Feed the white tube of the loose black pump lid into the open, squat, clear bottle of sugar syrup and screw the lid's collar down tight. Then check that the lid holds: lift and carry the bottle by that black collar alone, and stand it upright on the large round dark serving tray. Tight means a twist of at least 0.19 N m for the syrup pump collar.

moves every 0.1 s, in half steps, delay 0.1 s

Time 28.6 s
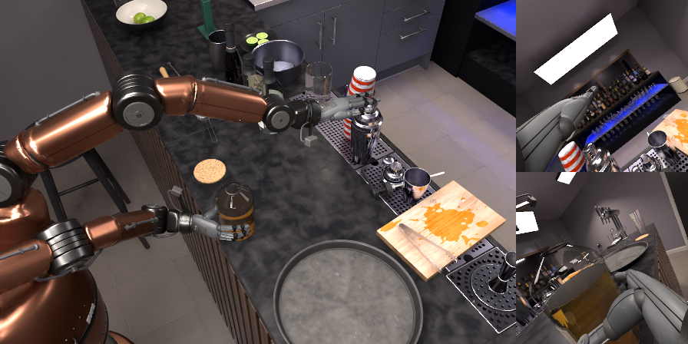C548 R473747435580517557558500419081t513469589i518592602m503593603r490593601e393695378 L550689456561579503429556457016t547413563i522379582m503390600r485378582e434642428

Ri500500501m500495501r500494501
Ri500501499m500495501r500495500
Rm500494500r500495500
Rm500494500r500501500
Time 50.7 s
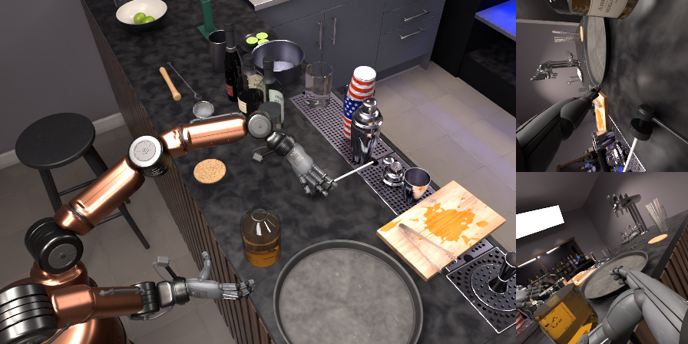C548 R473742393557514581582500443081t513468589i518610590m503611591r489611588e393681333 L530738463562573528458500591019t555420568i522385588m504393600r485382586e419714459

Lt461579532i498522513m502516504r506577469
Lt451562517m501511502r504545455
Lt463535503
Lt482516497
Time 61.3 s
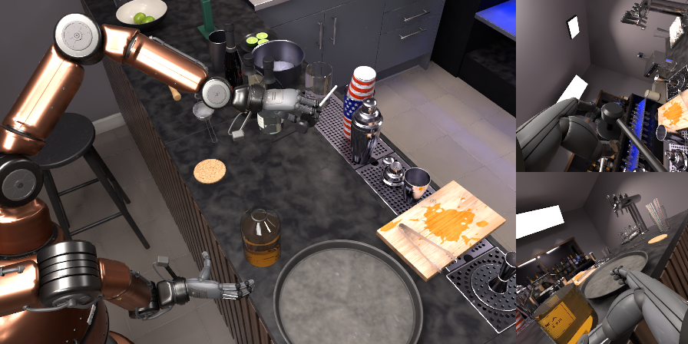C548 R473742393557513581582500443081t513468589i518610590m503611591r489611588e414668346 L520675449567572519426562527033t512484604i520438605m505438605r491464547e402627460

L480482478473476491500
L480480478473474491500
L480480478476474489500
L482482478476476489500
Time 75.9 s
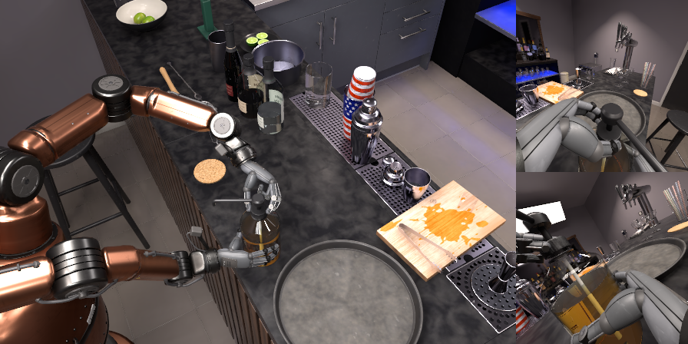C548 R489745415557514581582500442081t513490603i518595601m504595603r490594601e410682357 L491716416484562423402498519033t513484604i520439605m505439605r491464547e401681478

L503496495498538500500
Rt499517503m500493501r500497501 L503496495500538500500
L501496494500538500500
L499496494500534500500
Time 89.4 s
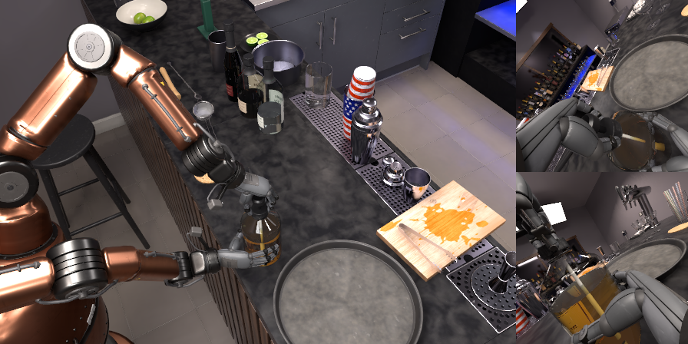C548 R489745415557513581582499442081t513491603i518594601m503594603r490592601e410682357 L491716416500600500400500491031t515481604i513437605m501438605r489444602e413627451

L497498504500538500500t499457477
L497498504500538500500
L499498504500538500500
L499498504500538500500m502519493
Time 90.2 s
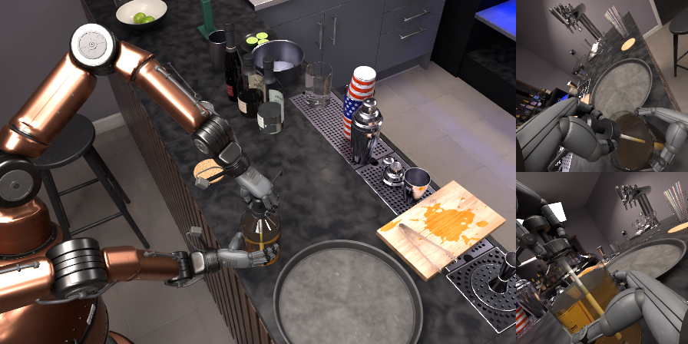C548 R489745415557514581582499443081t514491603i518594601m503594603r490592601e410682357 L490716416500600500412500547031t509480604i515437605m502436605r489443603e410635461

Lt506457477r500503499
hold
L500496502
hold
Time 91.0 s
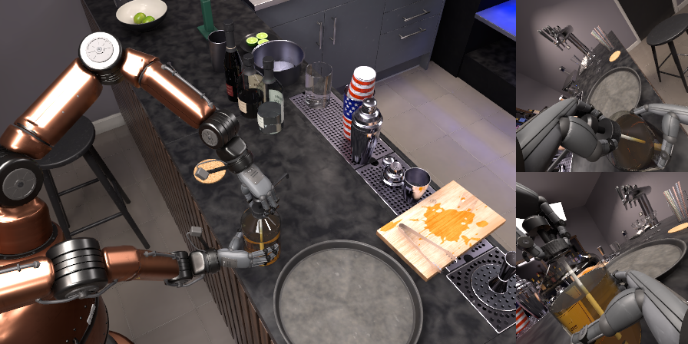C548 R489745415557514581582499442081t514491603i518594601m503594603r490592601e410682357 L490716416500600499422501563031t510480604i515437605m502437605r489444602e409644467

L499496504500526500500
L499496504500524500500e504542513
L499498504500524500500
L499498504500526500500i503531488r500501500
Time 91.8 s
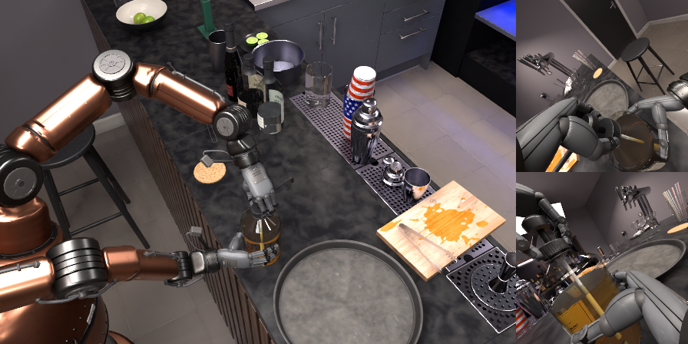C548 R489745415557514581582499442081t513491603i518594601m503594603r490592601e410682358 L490716416500600499446500584031t514480604i512437605m501438605r489446602e411658470

L498496502500510500500t500458477i502532488m503518493
L496496501500510500500i498529489r501505499
R500500500500500500500t502519503r499497501 L498500500500500500500i495527490r501507498
R498498500 L500498500i493521493m502521493r501504499
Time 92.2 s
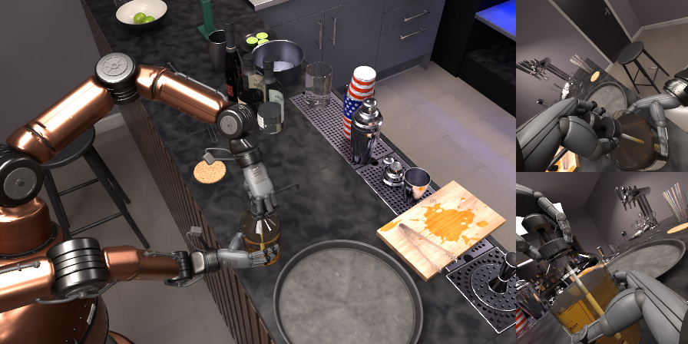C548 R489745415558514580581499442081t513491603i518594601m503594603r490592601e410682358 L490716416500600499451500587029t511480604i525441605m502436605r489445602e412659470

Li493522492m502521492r501500500
Lt506458478i495524491r501500500
Lr501502499
Rt499518503m501493501r501497501
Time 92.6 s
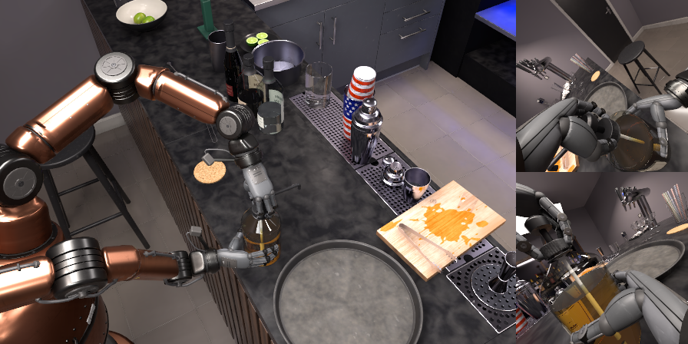C548 R489745415558514580581499442081t514491604i518594601m503594603r489593601e410682358 L490716416500600499450501586030t509479604i521439605m502435606r489444602e412659470

R500500500 L500500502500504500500i497526490r501504499
L502500502500510500500
L502500502500514500500
L500500502500516500500t506459478r501501499
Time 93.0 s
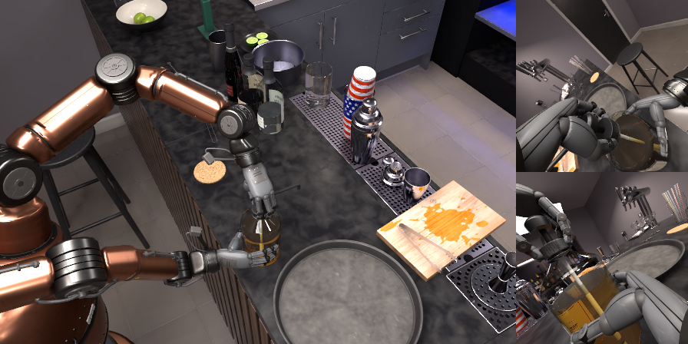C548 R489745415558514580581499442081t514491604i518594601m503594603r489593601e410682358 L490716416500600499453501588030t510479604i522439605m502436606r489445602e412660470

L500500502500516500500r500499500
L500500502500514500500
L500498502500510498500t504459478i494527490r500502499
hold
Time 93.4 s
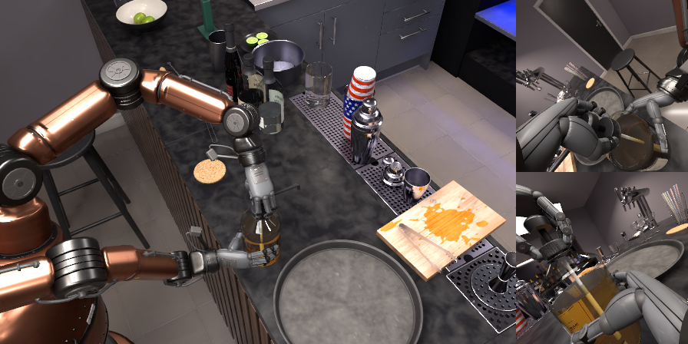C548 R489745414558514580581499441081t514491604i518594601m503594603r490593601e410682358 L491716416499600499462501592029t514479604i522439605m502436605r489446602e414663469

hold
Lt503459478i500530489r501500500
hold
L500500502500506500500
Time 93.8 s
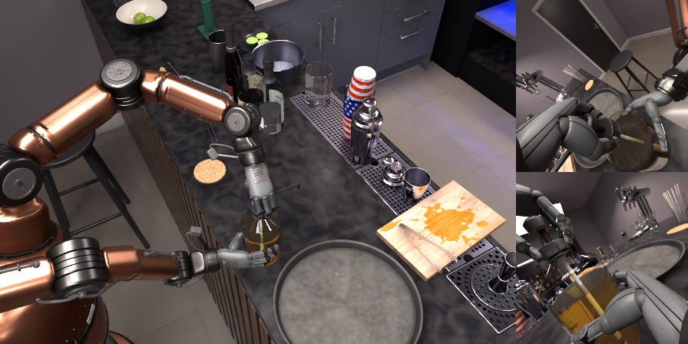C548 R489745415558514580581499442081t514491604i518594601m504594603r490593601e410682358 L490716416500600499464501593030t514479604i515437605m501437605r489447601e414663469

L500500502500512500500
L500500502500514500500
L500500502500516500500t501459477i502531488r501498501
L499500504502516500500
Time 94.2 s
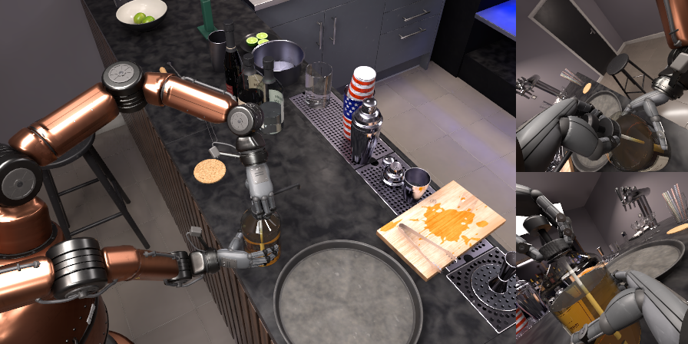C548 R489745415558514580581499442081t514491604i518594601m504594603r490593601e410682358 L491716416500600499471501596030t516479604i515436605m501437605r489447601e415664468

L500500502502516500500t499459478i502532488r500496501
L498500502500514500500
L498500502500510500500t498459478r500501499
L498500502500508500500t496459478i496528489r501505498
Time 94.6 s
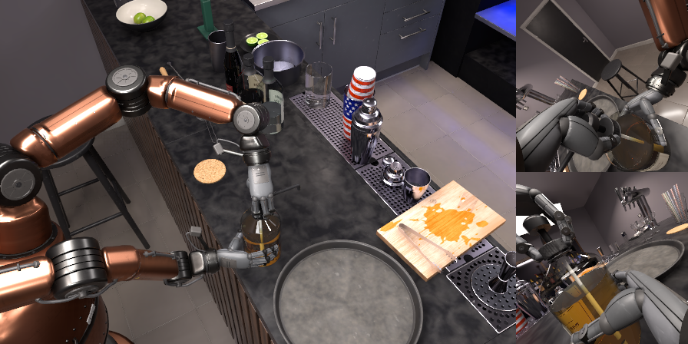C548 R489745414558514580581499441081t514491604i518594601m504594603r490593601e410682358 L491716417500600499481501598029t517479604i521438605m501437605r489444602e417666466

R500500502500500500500 L498500502500498500500i494527490r501506498
hold
Lr500502500
R498500500t499517503i500492503m499492502 Lt497459478i500529489
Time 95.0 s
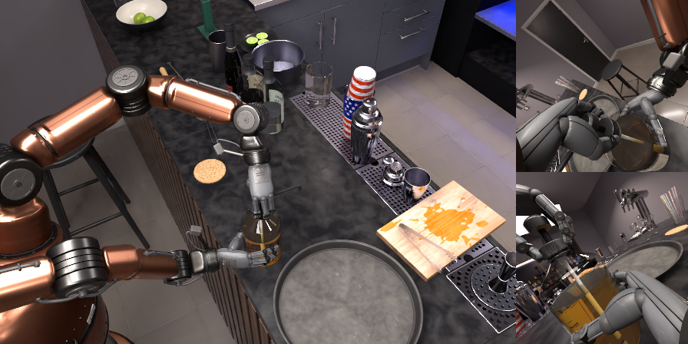C548 R489745415559514579580498440081t514492604i518594601m504594603r490593601e409683358 L491716417500600499480501598029t516479604i517438605m501437605r489446601e417665466

Lt497459478i501530489r501501500
L500500502500504500500r501500500
L500500502500512500500
L498500502500514500500
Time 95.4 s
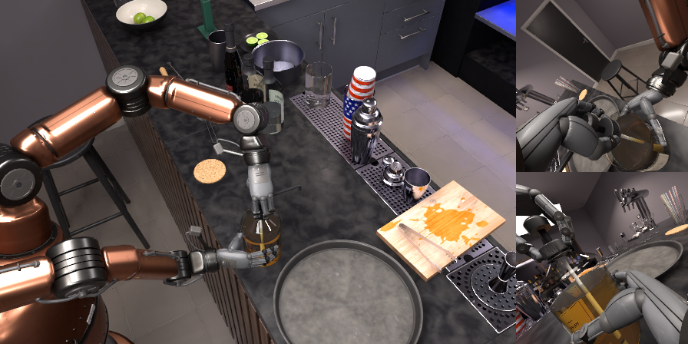C548 R489745414559514579580498440081t514492604i518595601m503595603r490593601e409682358 L491716417500600499481501598029t516479604i519438605m501437605r489446602e417666466

R500500500500500500500 L500500500500498500500t496459478i497529489m504520492r501502499
hold
hold
Lt495459478r500504499
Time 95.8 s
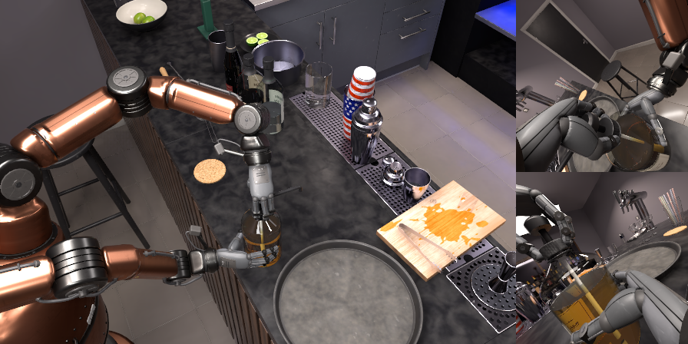C548 R489745414560514578579498439081t514492604i518595601m503595603r490593601e409682358 L491716416500600499481501598029t516479604i520438605m503437605r490446601e418666466

hold
Rt499514503i500492503m500493502r499496501
Rt500505501i500497501m500497501r500498500 Lr501502500
Rt500499500i500501500m500501500r500501500
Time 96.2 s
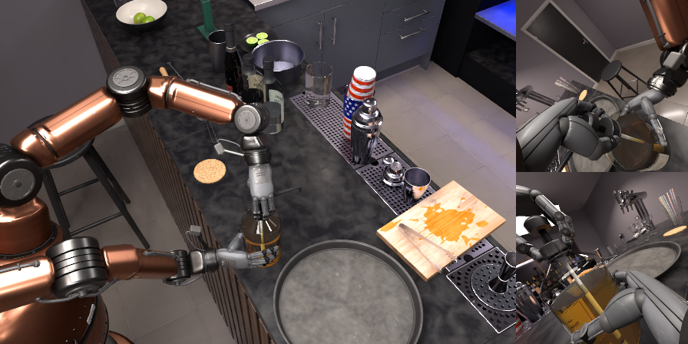C548 R489745414561514578579498439081t514492604i518595601m503595603r490593601e409682358 L491716416500600499481501598029t516479604i520438605m503437605r489447601e418666466

Rt500497498i500503498m500503498r500503499 Lt495459478r501501500
Rt500496498i500505497m500505497r500505497
Rt499489493i500514489m500512490r500512491 Lt500459479i496526490m501520493r501505498
Rt498482488i499512491m500512490r500515489 Lt509458480i496521492r501511496
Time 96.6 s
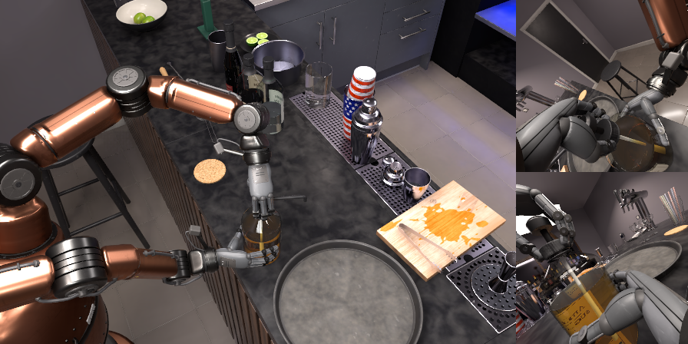C548 R488745415560514579580498440081t514489602i519598599m503598602r490596599e409683358 L491716417500600499482501598028t503480603i521443605m505436605r489442603e418666466

R500498498t498483488m500510491r500511491 L501498496t518459481i496516493m499519493
Rt499490492m500505496r500506495 Lt522463485i496511495m499517494r501512496
Rt500495495i500501499 Lt523463486i497511496
Rr500501499 Lt522466489i497510497m499515495r502510497
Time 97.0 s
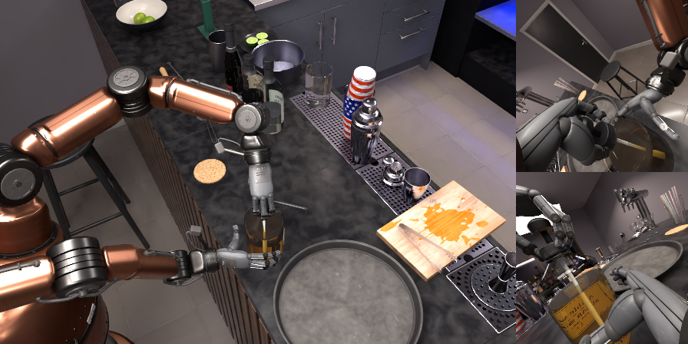C548 R489745414559514579580498440081t512471591i518609590m503610591r490610589e409682358 L491716417500600499482501598026t496480601i519447604m505437605r488440602e418666466

Rt500499499 Lt519461483i497516494m500517494
Lt514457479i497522491m500518493r501507498
L498498500t510461482i497521492m501517494
Lt509458478i498524490m501518493r501506498
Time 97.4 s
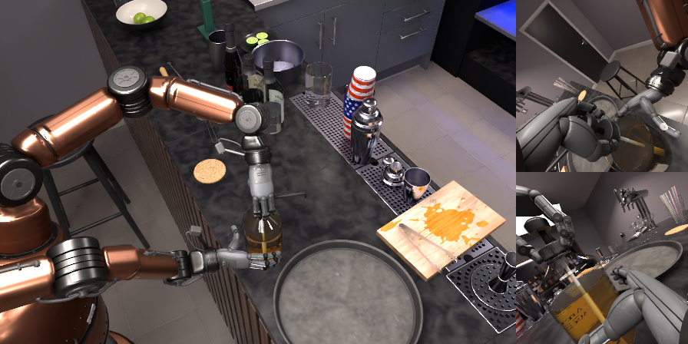C548 R489745414559514579580498440081t512469589i518610590m503611591r489611588e409682358 L491716417500600499483501598030t511481604i519441605m504437605r489445601e418666465

Lt508456477i498526490m501519493r501506498
Li498526489
Li495526489r501504499
R498498498 Lr501502500
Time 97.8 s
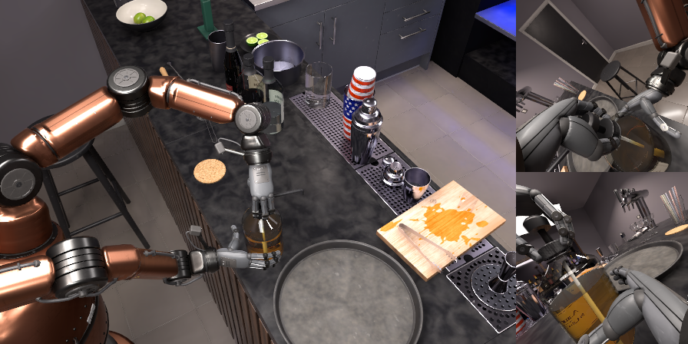C548 R489745415559514579580498440081t512469589i518610590m503611591r489611588e409682358 L491716417500600499482501598029t514481604i524442605m504437605r489447601e418666465

Li489524489r501500500
hold
Lt509456476i490524489
Lr500504499
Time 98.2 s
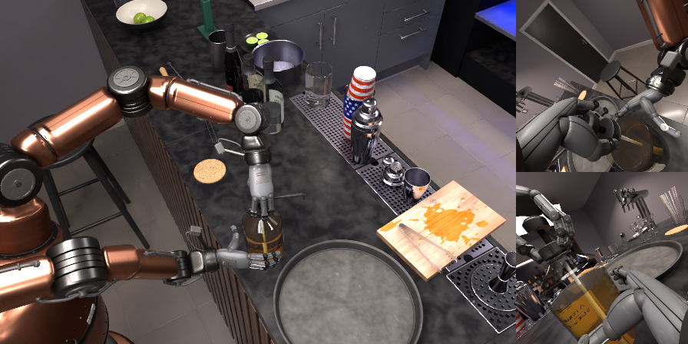C548 R489745414559514579580498440081t512469589i518610590m503611591r489611588e410682358 L491716417500600499482501598028t512481604i526444605m505437605r490446601e418666466

R490496488 L498496502
R468492457 L498484502t508457477i499527489r502501500
R449488430 L498470498500498500500t504457477r502495501
R443484419 L499456494498494498500t500458478r501494501
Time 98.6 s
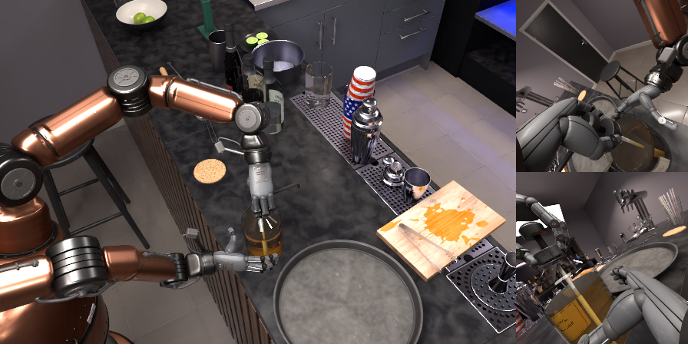C548 R486744410559514579580498440081t512469589i518610590m503611591r489611588e411678355 L491716418499600499483501598029t520480604i516439605m502439605r489450601e418665466

R443484419 L501450494498490498500
R442486423 L506442493500486500500t497459478r500506498
R444486423e506464469 L515448487500480500500t496459478r500506499
R446486426e506472469 L528460475500476500500
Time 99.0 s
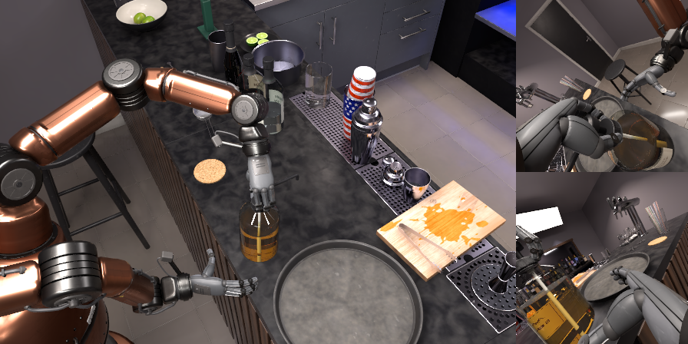C548 R474741393559514579580498440081t512469589i518610590m503611591r489611588e414668346 L492708416499600499475501597028t521480604i517439605m502439605r490445601e417660466

R453488438e504480468 L539474461502474500500t496458478m503518492r500499501e524488474
R467492452e502488478 L549484449502470500500r500496501e532492464
R479496471 L554494446500470500500e538494455
L560490445500470498500t499458478r501502499e539486447
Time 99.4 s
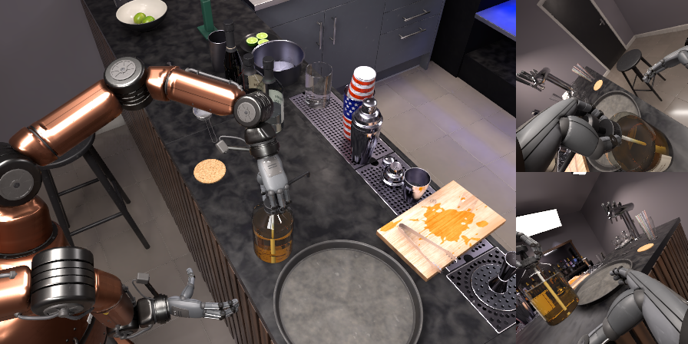C548 R464739379559514579580499440081t512469589i518610590m503611591r489611588e415663340 L500703408499600499456500590029t516480604i517439605m503438605r489445602e421657460

R496498499 L558494444502468500500t502458478r501509497
L559492442502468498500
R496500499 L559492442502470498500
L559490442502470498500t506457477i499525490m501519492r501507498
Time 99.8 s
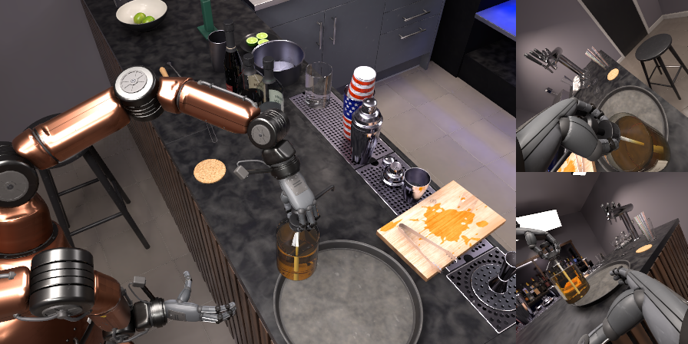C548 R463739378559514579580498440081t512469589i518610590m503611591r489611588e416662339 L514703396499600500436500577030t511481604i517441605m504437605r489444602e430654447

L556492446502470498500
L549496451500474500500
L543504458500480498500i503524492m501517494
L533514468502486498500r501503499
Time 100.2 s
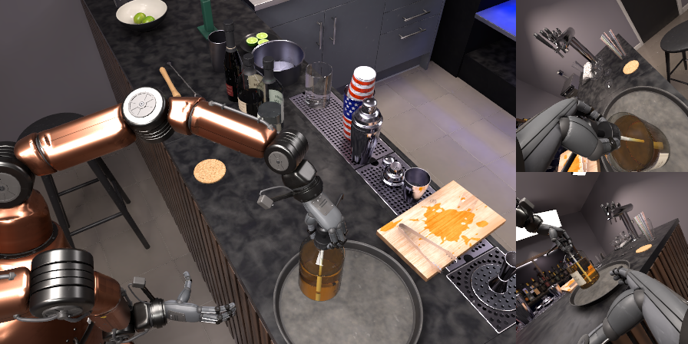C548 R463739378559514579580498440081t512469589i518610590m503611591r489611588e416663339 L527704384499600499421500561030t514482605i513441605m504438604r489445602e438656429

L523518476502492498500
L513520484t502456477i502525491r501504499
L506516489
L503508495
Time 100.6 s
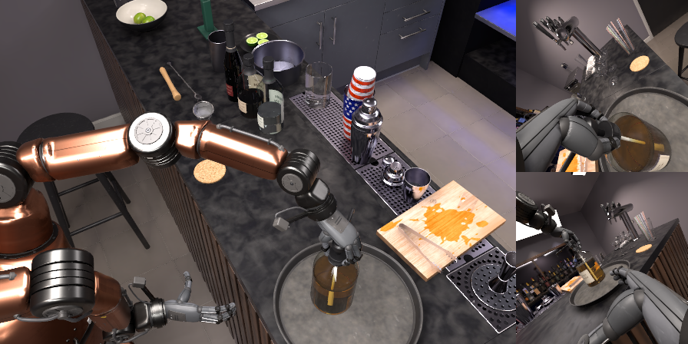C548 R463739378559514579580498440081t512469589i518610590m503611591r489611588e416663339 L533709378500600500417500556029t514481604i516441605m505438605r489444602e441662418

L503500496
hold
L496490499
hold
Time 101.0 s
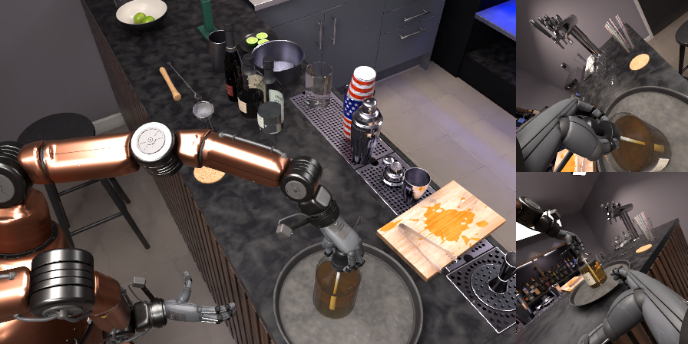C548 R463739378559514579580498440081t512469589i518610590m503611591r489611588e416663339 L534712377500600500417500556029t512481604i518441605m506437605r489444602e442664415

Lt505457477i499524490r502507498
hold
hold
L496488501
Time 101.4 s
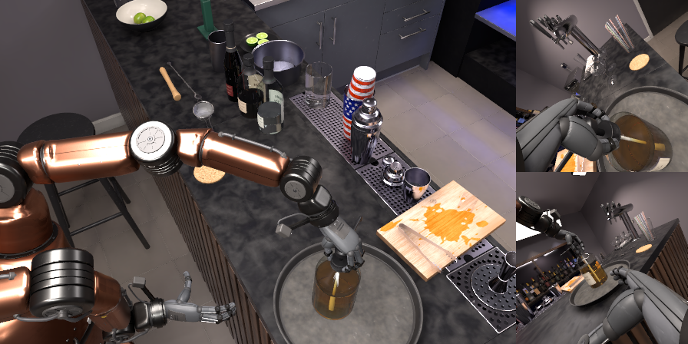C548 R463739378559514579580498440081t512469589i518610590m503611591r489611588e416663339 L534712377500600500417500556029t512481604i520442605m506437605r490443602e442664415

R496496501 L494486501
Lt506457477r501508497
hold
hold
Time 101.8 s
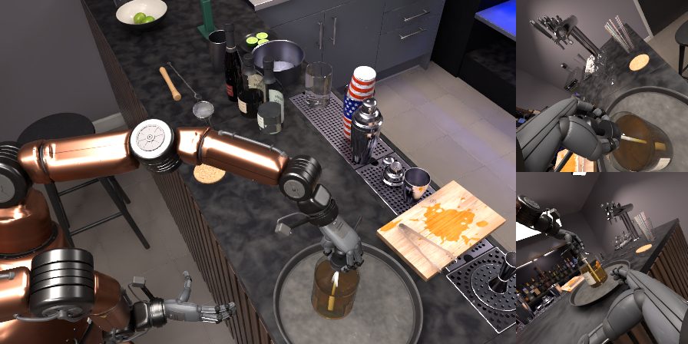C548 R463739378559514579580498440081t512469589i518610590m503611591r489611588e416662339 L534711377500600500417500556029t512481604i521442605m506437605r490443602e442663416

Li496524490m498518493r501509497
L496494499
L496496499
L496500499
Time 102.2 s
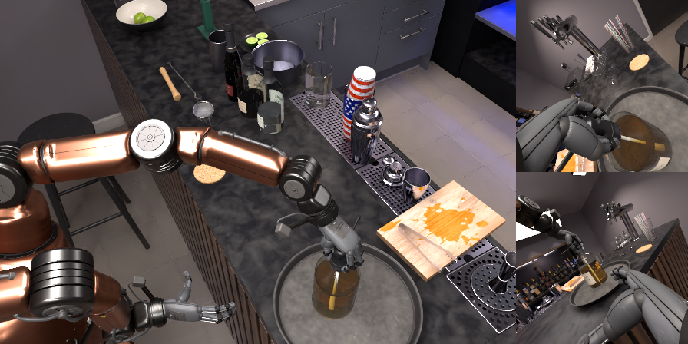C548 R463739378559514579580498440081t512469589i518610590m503611591r489611588e416662339 L534712377500600500417500556029t513481604i520442605m505437605r490444602e442663416

L498502502t505456477m499518493r501507497
L498502502
L498500500
L496502499
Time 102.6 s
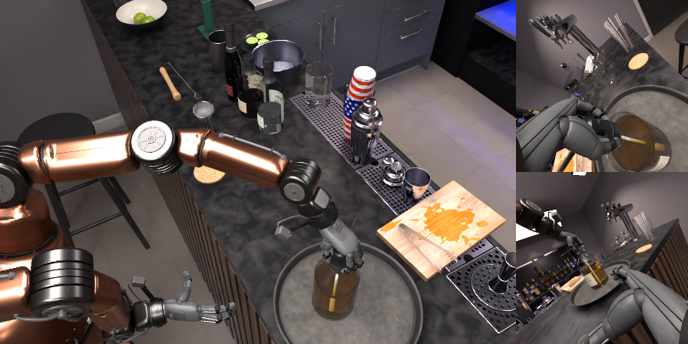C548 R463739378559514579580498440081t512469589i518610590m503611591r489611588e416662339 L534714377500600500417500556029t515481605i520442605m504438605r490445602e442664416

L496506501
L500490502
L499490504
hold
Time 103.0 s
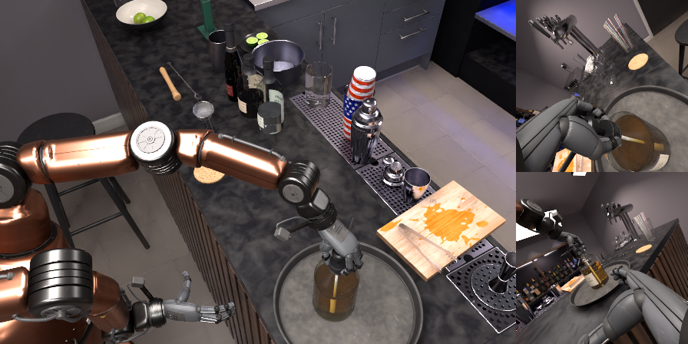C548 R463738378559514579580498440081t512469589i518610590m503611591r489611588e416662339 L534714377500600500417500556029t516481605i520442605m504438605r490446601e442664416

hold
hold
Lt501456477
L498494502
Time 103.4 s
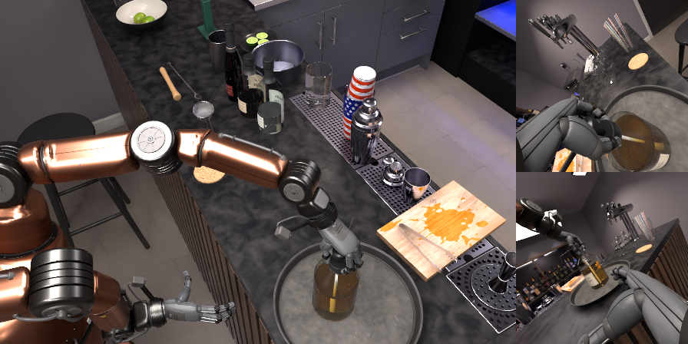C548 R463739378559514579580498440081t512469589i518610590m503611591r489611588e416662339 L534714377500600500417500556029t516481605i520442605m504438605r490446601e442664416

L498498502
L498500502
hold
hold
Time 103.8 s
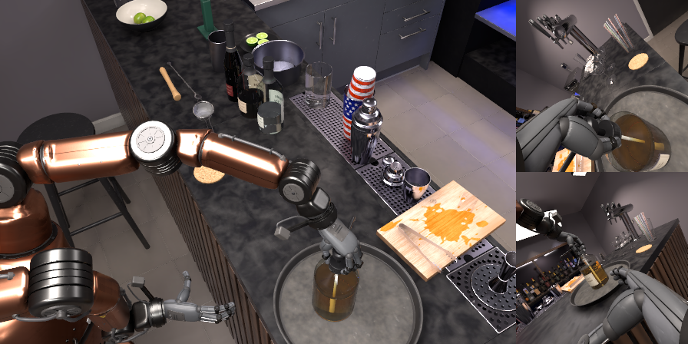C548 R463738378559514579580498440081t512469589i518610590m503611591r489611588e416662339 L534714377500600500417500556029t516481605i520442605m504438605r490446601e442664416

hold
L500492502
hold
hold
